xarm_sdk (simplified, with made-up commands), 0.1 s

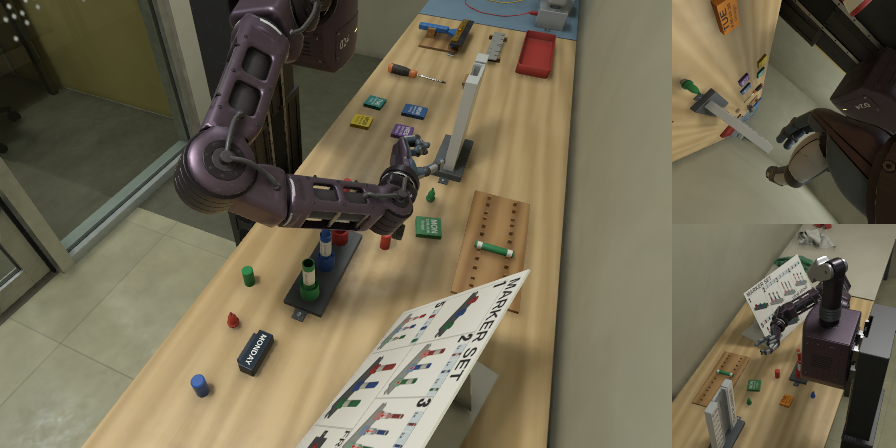R 337 -122 217, 61 79 -8, -79 61 0, 32, tips 12 17 104, 20 61 105, 5 61 105, -8 34 55, -18 32 50. Base. Camera 398 -777 695, -24 64 -73, 93 37 2
arm.set_servo_cartesian([336.7, -121.9, 216.5, -179.1, 85.6, -126.5])
arm.set_gripper_position(338)
arm.move_thumb(12.3, 16.8, 104.5)
arm.move_index(20.2, 61.5, 105.1)
arm.move_middle(5.2, 61.3, 105.1)
arm.move_ring(-8.4, 33.7, 55.2)
arm.move_little(-18.3, 32.4, 49.8)
base.move(0.0, 0.0, 0.0)

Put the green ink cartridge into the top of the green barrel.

arm.set_servo_cartesian([362.8, -101.4, 190.7, -215.3, 76.3, -164.7])
arm.set_gripper_position(342)
arm.move_thumb(12.0, 16.6, 104.6)
arm.move_index(20.2, 61.4, 105.1)
arm.move_middle(5.2, 61.4, 105.1)
arm.move_ring(-8.5, 34.3, 54.9)
arm.move_little(-18.1, 32.4, 49.9)
base.move(0.0, 0.1, 0.0)
